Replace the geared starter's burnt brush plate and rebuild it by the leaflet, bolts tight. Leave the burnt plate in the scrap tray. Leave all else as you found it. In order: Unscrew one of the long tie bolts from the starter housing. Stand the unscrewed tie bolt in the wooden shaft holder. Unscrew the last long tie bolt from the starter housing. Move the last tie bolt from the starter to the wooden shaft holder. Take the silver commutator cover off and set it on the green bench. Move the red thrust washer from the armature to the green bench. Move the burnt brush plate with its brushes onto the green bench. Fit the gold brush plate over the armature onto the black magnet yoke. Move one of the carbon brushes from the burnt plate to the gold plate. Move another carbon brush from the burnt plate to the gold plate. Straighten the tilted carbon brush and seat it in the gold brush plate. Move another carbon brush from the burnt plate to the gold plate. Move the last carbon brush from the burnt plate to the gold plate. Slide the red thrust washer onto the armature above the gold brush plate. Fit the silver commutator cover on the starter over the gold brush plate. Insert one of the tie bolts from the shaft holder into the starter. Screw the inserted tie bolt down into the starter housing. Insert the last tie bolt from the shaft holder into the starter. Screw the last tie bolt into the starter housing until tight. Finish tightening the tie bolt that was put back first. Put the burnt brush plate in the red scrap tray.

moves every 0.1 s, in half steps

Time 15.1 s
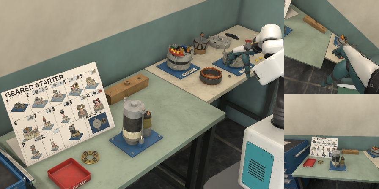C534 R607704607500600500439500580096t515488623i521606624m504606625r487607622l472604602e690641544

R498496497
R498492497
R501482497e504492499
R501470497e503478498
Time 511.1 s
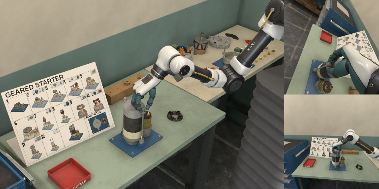C534 R510725561499600500410500456015t515531625i523562625m506561626r490540566l479539559e599710598

hold
R502496499500500500500
hold
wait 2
R503498501t500506500i500496501m500494500
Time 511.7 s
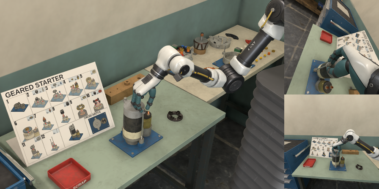C534 R510725561500600500410500456015t515531625i523561625m506561626r490540566l479539559e599710598

hold
Rt500506500i500495500m500494500
Rt500505499i500494499m500494499
Rt500501499i500496499m500499499
R504498499500502500500t501508497i499494498m500496498r500500498l500500499
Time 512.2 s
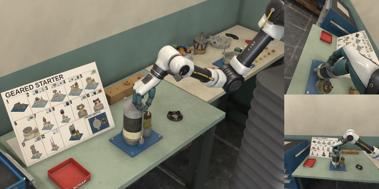C534 R510725561500600500410500456005t515537625i524557626m506555626r490540566l479539559e599710598

R504498499500506500500t501514495i498492497m499494496r500500497l500500497
R504496499500510500500t502515495i498492497m499493497l501500497
R504496499500516500500t501512496r500500497
R504496499500518500500t502511497m500495498r500500497l501501498
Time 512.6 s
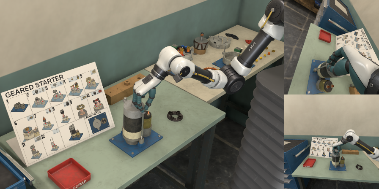C534 R510725561500600500408500462002t515539624i524557626m506554625r490540563l479539557e600710597

R503496498500522500500l501500498
R503496498502524499500r500500497l500500498
R503496498500528500500r500500497l500500498
R503496498500528500500t502512495i498491497m500495497l500500498
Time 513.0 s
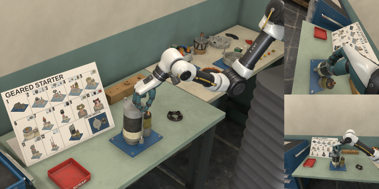C534 R510725561500600500402500478002t515538624i524557626m506554625r490540560l479539554e601711591

R503496498500532500500t501510496i498492497r500501497l500501498
R503496498500538500500t502512495
R503496498500548500500t502511496l500501499
R503496498500552500500t502513495i498491496m500494497r499501499l500501499
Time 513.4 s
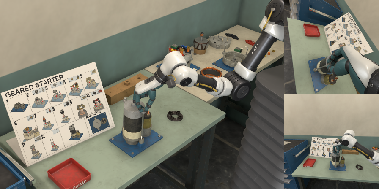C534 R510725561500600500400500504002t515538624i524557626m506554625r490541557l479540552e603710584

R503496498500544500500t502511496i498492497m500495498
R503496498500528500500t502513496i498491497m500494498r500501499l500501499
R503496498500514500500t503515495i497490497m500493497r500502499
Rm499492496
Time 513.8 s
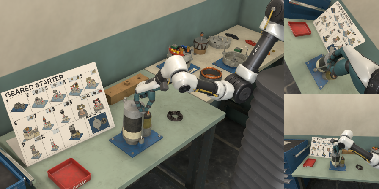C534 R510725561500600500404500527002t514538624i525556626m506555625r490542556l478542551e603709579

Rt504514495i497491497m499493496
Rt504512496i498492497
Rt504510496i498493497m500495497
hold
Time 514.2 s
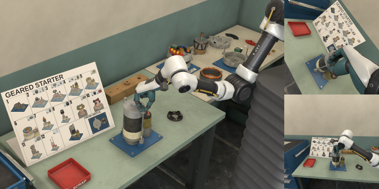C534 R510725561500600500404500527002t514538624i524557626m506553624r490543556l478542551e603709579

Ri498492497m500497499
Rt502506499i499496499m500498500
Rt500500501i500500501m500500501
Rt500498500i500502500m500502500
